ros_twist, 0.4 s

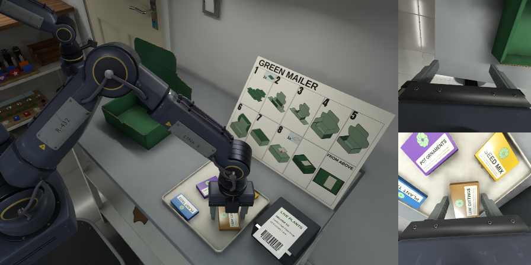R 444 -496 17, 0 0 -100, 72 -70 0, 69. L 408 181 113, 0 1 -100, 10 -99 -1, 110. Base. Camera 89 -736 711, 52 52 -68, 71 -70 1

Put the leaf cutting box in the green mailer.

right_twist: {linear: {x: 0.002, y: -0.001, z: 0.000}, angular: {x: 0.00, y: 0.00, z: 0.00}}
right_gripper: {position: 0.046}
left_twist: {linear: {x: 0.000, y: 0.000, z: 0.000}, angular: {x: 0.00, y: 0.00, z: 0.00}}
left_gripper: {position: 0.110}
cmd_vel: {linear: {x: 0.000, y: 0.000}, angular: {z: 0.000}}
